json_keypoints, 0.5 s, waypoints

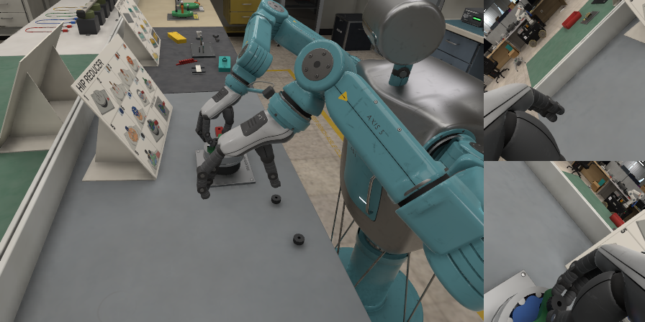R 546 -86 951, 0 0 -100, 97 24 0, 15, tips 14 32 124, 24 62 125, 6 62 124. L 540 232 1061, 1 0 -100, -100 0 -1, 96, tips 15 12 123, 21 -106 124, 4 -106 125. Base. Camera 620 642 1409, -16 -80 -58, -99 17 3
{"right": {"points": [546.8, -86.3, 1071.0, 529.4, -90.1, 951.0, 563.4, -81.7, 951.0], "thumb": [14.4, 32.3, 123.8], "index": [24.1, 62.3, 124.8], "middle": [5.7, 62.3, 124.0]}, "left": {"points": [539.4, 232.2, 1181.0, 482.2, 232.1, 1060.6, 598.2, 232.3, 1061.4], "thumb": [15.2, 12.0, 123.1], "index": [21.2, -105.7, 124.2], "middle": [4.1, -106.2, 125.3]}, "base": [0.0, 0.0, 0.000]}

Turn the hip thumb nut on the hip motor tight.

{"right": {"points": [548.3, -86.5, 1071.1, 541.8, -78.2, 951.1, 554.2, -94.4, 951.1], "thumb": [16.1, 45.3, 120.0], "index": [22.9, 55.9, 123.0], "middle": [6.5, 58.2, 122.5]}, "left": {"points": [539.5, 232.4, 1180.9, 482.3, 232.2, 1060.5, 598.3, 232.3, 1061.3]}, "base": [-0.1, 0.0, 0.000]}
